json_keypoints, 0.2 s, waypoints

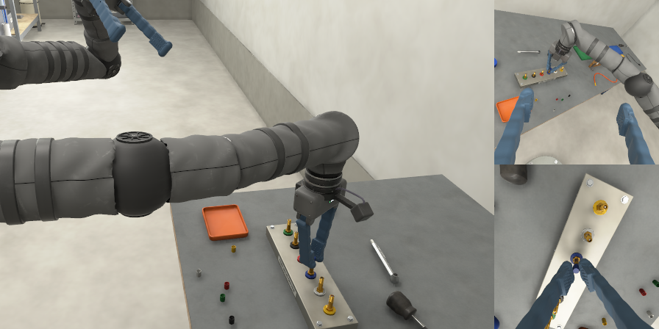R 697 -30 920, 1 1 -100, -77 -64 -1, 9. L 385 178 1274, 56 -64 -53, -53 -76 37, 124. Camera 468 -668 1469, 13 87 -47, 99 -12 5
{"right": {"points": [695.9, -30.2, 1040.3, 708.0, -20.4, 920.4, 686.0, -38.7, 920.1]}, "left": {"points": [318.2, 255.2, 1337.1, 347.3, 123.3, 1300.6, 423.4, 233.5, 1247.5]}}

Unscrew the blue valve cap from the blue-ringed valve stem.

{"right": {"points": [695.4, -32.7, 1042.3, 698.8, -18.8, 922.4, 693.0, -44.2, 922.1]}, "left": {"points": [318.2, 255.3, 1337.1, 347.4, 123.5, 1300.5, 423.5, 233.6, 1247.5]}}
